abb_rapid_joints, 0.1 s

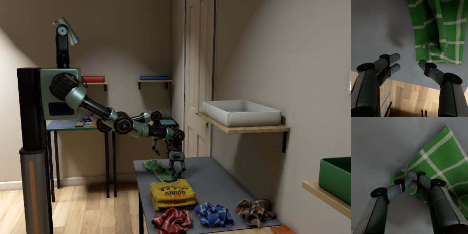R joints 49 -12 29 -6 -76 -140, 635 -101 781, 3 5 -100, -87 50 0, 0, tips 0 -6 145, 12 3 146, -12 5 147. L joints 29 -6 73 3 -93 4, 607 160 837, 16 -15 -98, -99 -3 -15, 36, tips 0 27 145, 12 -26 146, -12 -26 146. Torso joints 742. Base. Camera 209 -1703 1413, 25 95 -18, 97 -25 1
T_ROB_R: MoveAbsJ [48.9,-11.8,29.2,-5.6,-76.3,-140.2], vmax, fine, tool0;
T_ROB_R: g_MoveTo 0.0;
T_ROB_R: Set_thumb [0.0,-5.7,145.0];
T_ROB_R: Set_index [11.5,3.2,145.9];
T_ROB_R: Set_middle [-11.5,4.6,147.0];
T_ROB_L: MoveAbsJ [29.3,-5.6,73.3,3.3,-93.2,4.1], vmax, fine, tool0;
T_ROB_L: g_MoveTo 35.7;
T_ROB_L: Set_thumb [0.0,26.8,145.1];
T_ROB_L: Set_index [11.5,-26.0,146.3];
T_ROB_L: Set_middle [-11.5,-26.0,146.3];
Set_torso [741.5];
Set_base [0.0,0.0,0.0];

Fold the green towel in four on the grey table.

T_ROB_R: Set_thumb [0.0,18.7,130.2];
T_ROB_R: Set_index [11.5,-15.2,135.5];
T_ROB_R: Set_middle [-11.5,-16.9,135.4];
T_ROB_L: MoveAbsJ [29.7,-8.0,72.4,-0.3,-97.7,10.6], vmax, fine, tool0;
T_ROB_L: g_MoveTo 35.5;
T_ROB_L: Set_thumb [0.0,26.9,145.0];
T_ROB_L: Set_index [11.5,-26.1,146.2];
T_ROB_L: Set_middle [-11.5,-26.1,146.2];
